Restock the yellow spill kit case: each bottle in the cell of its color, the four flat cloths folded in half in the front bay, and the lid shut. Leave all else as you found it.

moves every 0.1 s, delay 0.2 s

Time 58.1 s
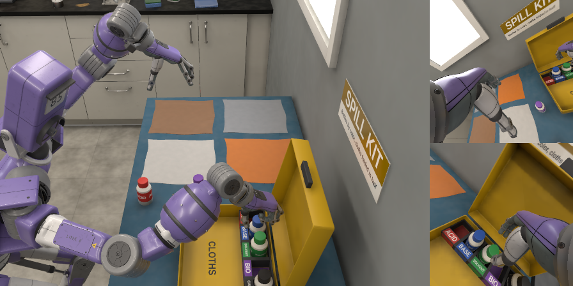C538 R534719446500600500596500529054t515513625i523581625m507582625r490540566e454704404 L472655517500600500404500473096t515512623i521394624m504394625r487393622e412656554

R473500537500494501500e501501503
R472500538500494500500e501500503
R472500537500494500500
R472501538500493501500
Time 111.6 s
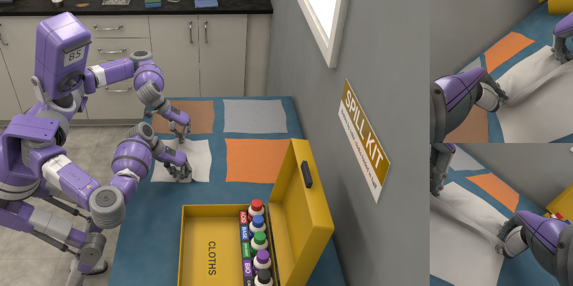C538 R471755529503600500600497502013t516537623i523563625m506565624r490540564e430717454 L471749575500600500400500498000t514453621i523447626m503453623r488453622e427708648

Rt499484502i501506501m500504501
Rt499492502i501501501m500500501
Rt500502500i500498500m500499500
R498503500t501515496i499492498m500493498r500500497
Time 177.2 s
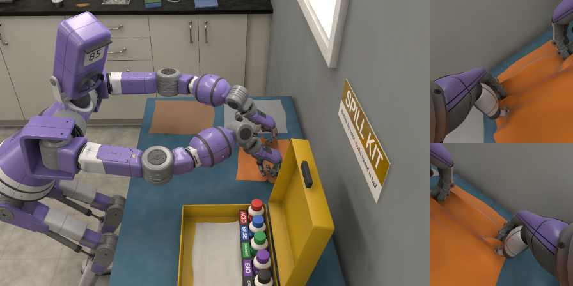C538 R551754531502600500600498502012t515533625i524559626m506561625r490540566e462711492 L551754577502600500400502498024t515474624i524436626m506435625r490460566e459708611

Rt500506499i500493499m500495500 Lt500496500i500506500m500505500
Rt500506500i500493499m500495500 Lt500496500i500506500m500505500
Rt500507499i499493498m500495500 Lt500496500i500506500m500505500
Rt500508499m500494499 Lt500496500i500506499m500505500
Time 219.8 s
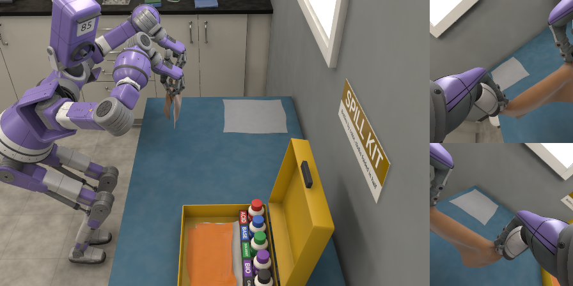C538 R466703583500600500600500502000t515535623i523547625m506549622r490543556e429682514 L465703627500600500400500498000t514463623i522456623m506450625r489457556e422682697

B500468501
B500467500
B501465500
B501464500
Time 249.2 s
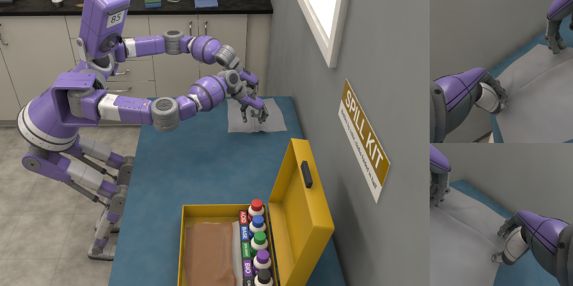C538 R542747604501600500600499501046t515516625i524577626m506578625r490541563e462706553 L541749650501600500400501498000t519460623i523446624m507452626r490456555e457707697

R500501500
R502503500
R503506500
R503509500
R502511500
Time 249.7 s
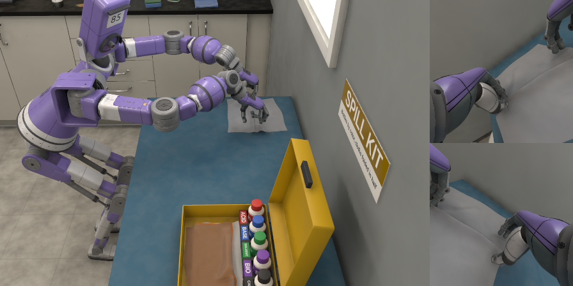C538 R542748604501600500600499501049t515515625i524578625m506579625r490541566e462706553 L540749650501600500400501498000t519460623i523446624m507452626r490456555e457707697

R501511500
R500510500
R500507500
R500504500
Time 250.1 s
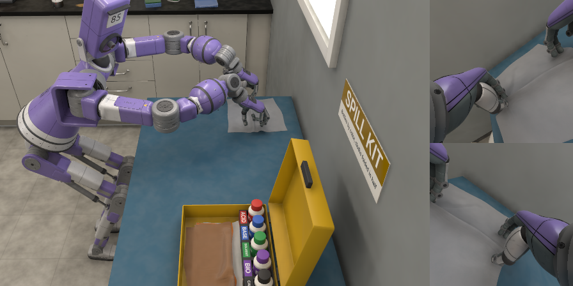C538 R543752604501600500600500501049t515515625i524578625m506579625r490541566e462708554 L541749650501600500400501498000t519460623i523446624m507452626r490456555e457707697

hold
hold
hold
R500501500
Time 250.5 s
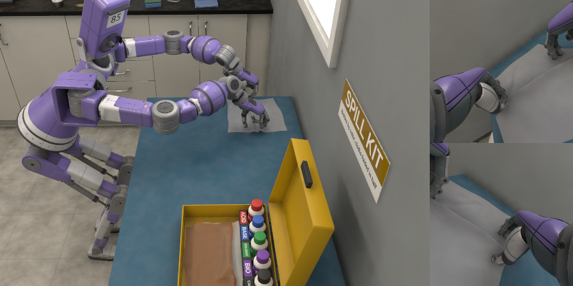C538 R543754604501600500600499501049t515515625i524578625m506579625r490541566e462710554 L541749650501600500400501498000t519460623i523446624m507452626r490456555e457707697

R500502500
R500502500
R500502500
R500503500
R500503500
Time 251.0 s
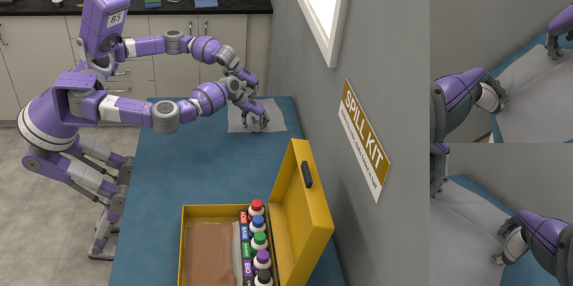C538 R543754604501600500600499501049t515515625i524578625m506579625r490541566e462710554 L541749650501600500400501498000t519460623i523446624m507452626r490456555e457707697

R500504500
hold
R500503500
hold
Rt501506500i500495500m500495500
hold
Ri500495500m500495500
Ri500495500m500495500
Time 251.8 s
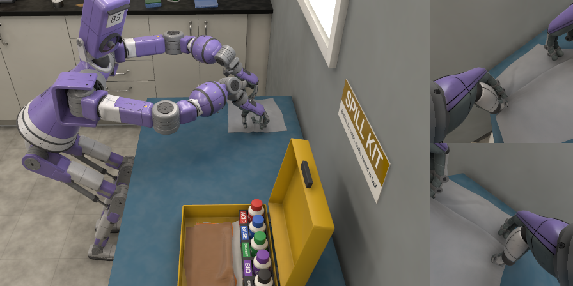C538 R543754604500600500600500501048t515515625i524578625m506578625r490541566e462710554 L540749650501600500400501498000t519460623i523446624m507452626r490456555e457707697

Rt500501500i500495500m500495500
Ri500495500m500495500
Ri500495500m500495500
Ri500495500m500495500
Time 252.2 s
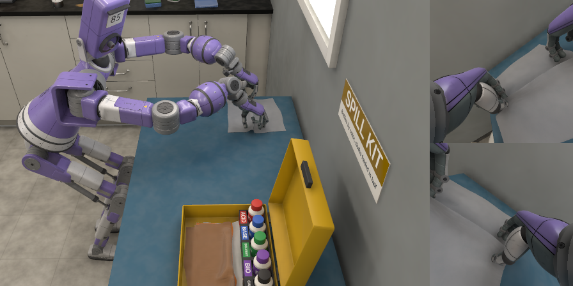C538 R543754604500600500600500501041t514516625i524571625m506572625r490541566e462710554 L540749650501600500400501498000t519460623i523446624m507452626r490456555e457707697

Ri500495500m500495500
Ri500495500m500494500
Ri500495500m500494500
Ri500495500m500494499
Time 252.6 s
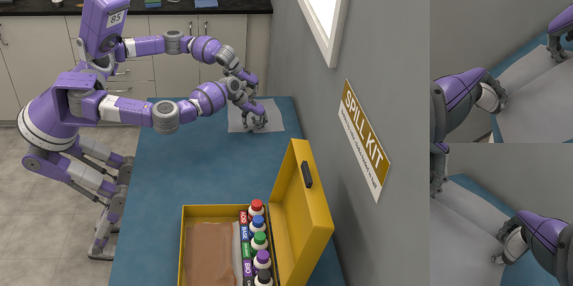C538 R543754604501600500600499501036t514515625i524565625m506567626r490541566e462710554 L540749650501600500400501498000t519460623i523446624m507452626r490456555e457707697

R499503500i500495500m500499499
Ri500495500
Ri500495500
Ri500494500
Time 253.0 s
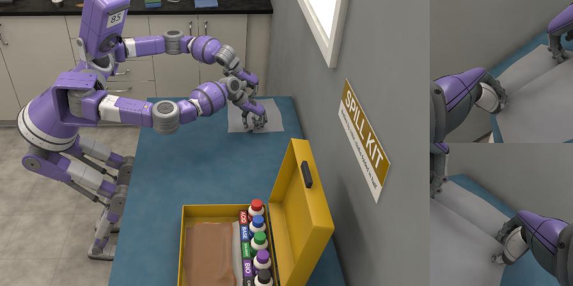C538 R543754604501600500600499501030t514516625i524559625m506564626r490541566e462710554 L540749650501600500400501498000t519460623i523446624m507452626r490456555e457707697

R500503500i500494500
Ri500493499
Ri499492498
Rt501513499i498494498m500496499r500500499
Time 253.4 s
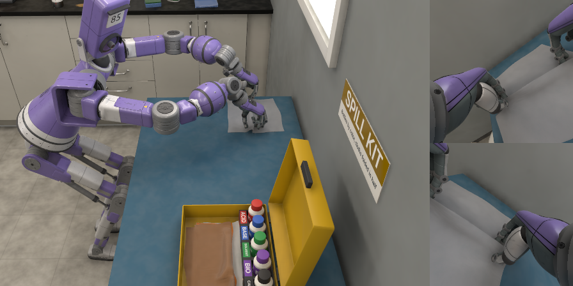C538 R543754604501600500600499501029t515516625i524555626m506565625r490541566e462710554 L540749650501600500400501498000t519460623i523446624m507452626r490456555e457707697

Rt502521496i497493497m500492497r500500497
Rt503528494i497492496m499489496
Rt502524494i498492497m499491497r500500497
Ri498493497m500494498r500500497
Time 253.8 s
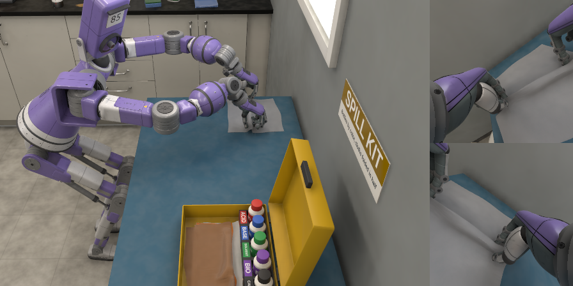C538 R543754604500600500600500501017t515522624i523546624m506562624r490541565e462710554 L540749650501600500400501498000t519460623i523446624m507452626r490456555e457707697

Rt502515495i498491496m500496499
Rt502516495m500496500r500500497
R500503500r500501497
Rt502517495m500496500
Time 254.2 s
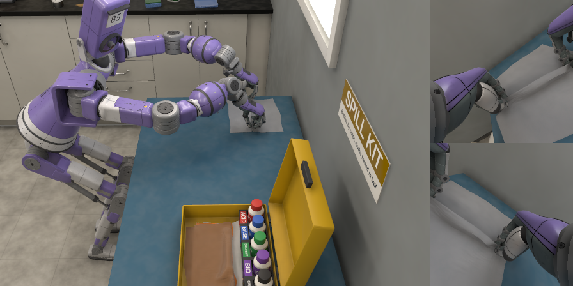C538 R543755605501600500600499501001t515533623i523546624m506552621r490541561e462710554 L540749650501600500400501498000t519460623i523446624m507452626r490456555e457707697

Rm500496499r500501497
Rt502518494
Rm500496499r500501498
hold
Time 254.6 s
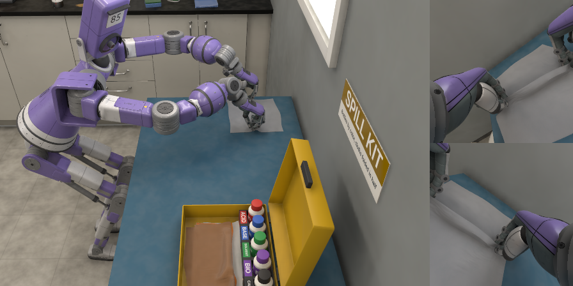C538 R543755605501600500600499501000t515534623i525545624m506550622r490542558e462710554 L540749650501600500400501498000t519460623i523446624m507452626r490456555e457707697

R500502500t502518494r500501499
R500499500i495492496m499496498 L501498500
R500496500 L501496500
R499492500 L500493499
R498488500t502518494 L500492499
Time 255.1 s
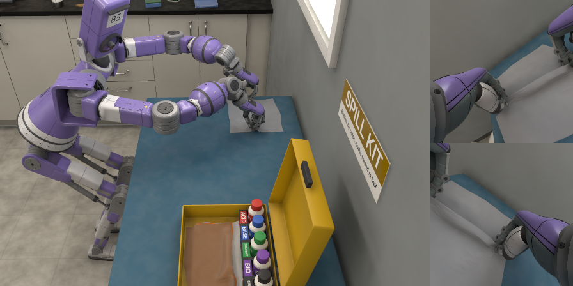C538 R543754605500600500600500501000t515535623i525546624m506550623r490543556e462710554 L541748650501600500400501498000t519460623i523446624m507452626r490456555e457706697

R498485500 L500490499
R498484500m500495498 L500490500
R498484500 L500490500
R498485500 L500490500
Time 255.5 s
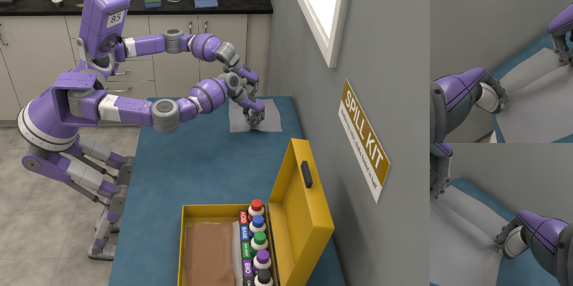C538 R542749605501600500600499501000t514536623i525547624m505550623r490543556e462708553 L541745649501600500400501498000t519460623i523446624m507452626r490456555e457705697

R499485500 L501489500
R499485500 L501490500
R499486500 L500491500
R499489500 L499493500
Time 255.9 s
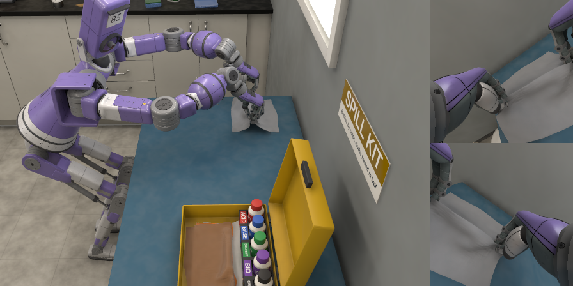C538 R542743605501600500600499501000t514536623i525547624m505550623r490543556e462705553 L541741649501600500400501498000t519460623i523446624m507452626r490456555e457703696

R499491500 L500494500
R500494500 L500496500
R500497500
hold
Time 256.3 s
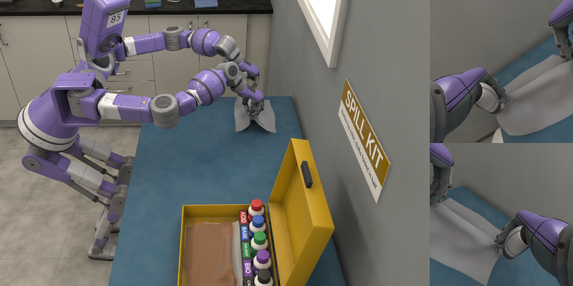C538 R541739605501600500600499501000t514536623i525547624m505550623r490543556e462703553 L541738649501600500400501498000t519460623i523446624m507452626r490456555e457701696

hold
hold
hold
hold
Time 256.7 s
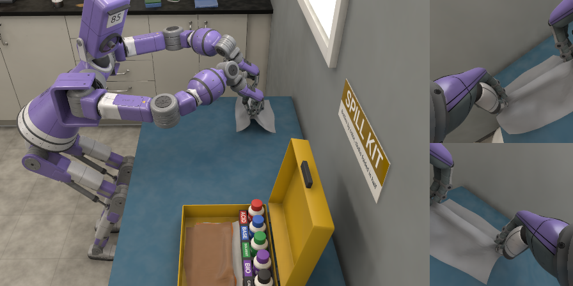C538 R541738605501600500600499501000t514536623i525547624m505550623r490543556e462703553 L541738649501600500400501498000t519460623i523446624m507452626r490456555e457701696

hold
hold
hold
hold
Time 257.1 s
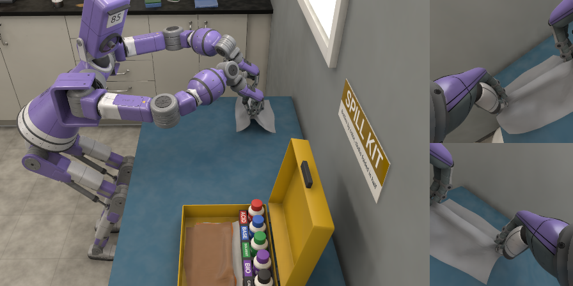C538 R541738605501600500600499501000t514536623i525547624m505550623r490543556e462703553 L541738649501600500400501498000t519460623i523446624m507452626r490456555e457701696

R499495500 L499495500
R497489500500499499500 L497490500
R495482500e498489495 L496482500500500499500
R494479500500500499500 L494479500
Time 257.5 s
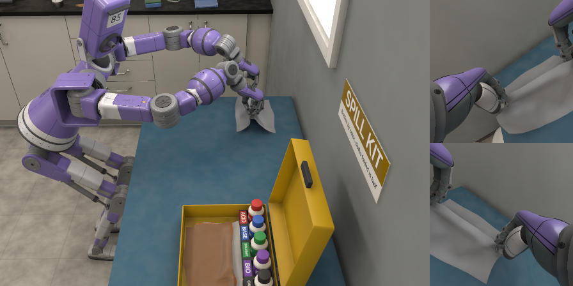C538 R541737605501600500600499501000t514536623i525547624m505550623r490543556e462703553 L540737649501600500400501498000t519460623i523446624m507452626r490456555e457701696

R494473500 L493473500500500499500
R493471500501500499500 L492471500
R491470500 L491471500
R488473499 L489473500500500499500
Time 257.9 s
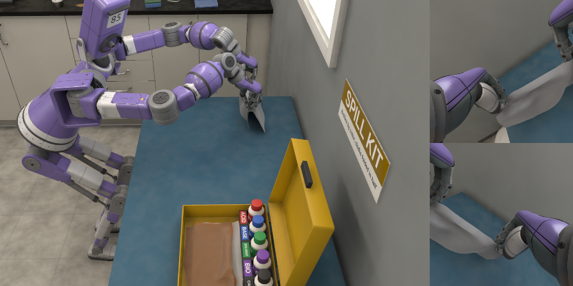C538 R539728605502600500600498502000t514536623i525547624m505550623r490543556e461698552 L538727649502600500400502498000t519460623i523446624m507452626r490456555e456697697

R485476500 L485477500
R481481500 L480482500
R477485500e493491486 L476486500
R473489500 L473489500500500501500
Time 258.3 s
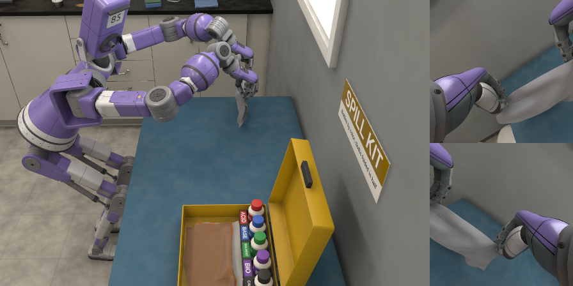C538 R533717604503600501600497502000t514536623i525547624m505550623r490543556e460693550 L533717649504600500400504498000t519460623i523446624m507452626r490456555e455692699

R470491499 L471491500
R470492499 L471492500
R471491500500500501500 L471492500500501501500
R470492500 L470491499500501502500
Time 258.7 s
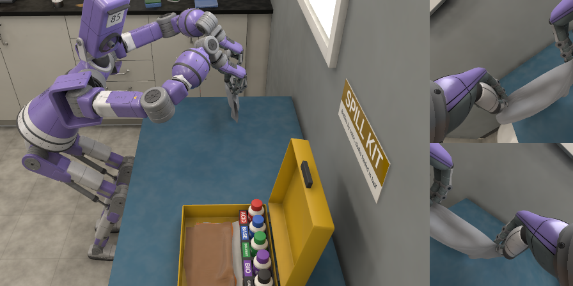C538 R522713604503600501600497502000t514536623i525547624m505550623r490543556e457691544 L522713649503600500400503498000t519460623i523446624m507452626r490456555e452690705

R470492500499500502500 L470491500
R471492499e493492490 L471491500
R470491500 L471492500
R470491500500500501500 L470492499500500501500
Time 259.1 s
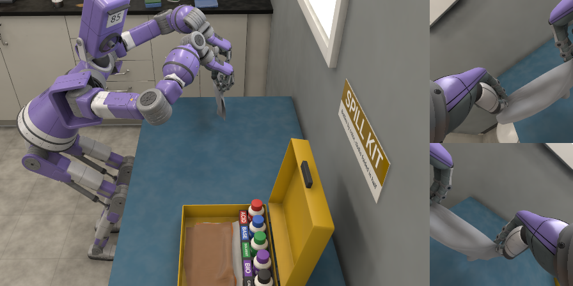C538 R510709604502600500600498502000t514536623i525547624m505550623r490543556e455690539 L509709649502600500400502499000t519460623i523446624m507452626r490456555e448688710

R470492500 L470492500
R471492500 L471491500500500502500
R473492500500500501500 L473492500
R475493500e493488494 L476493499
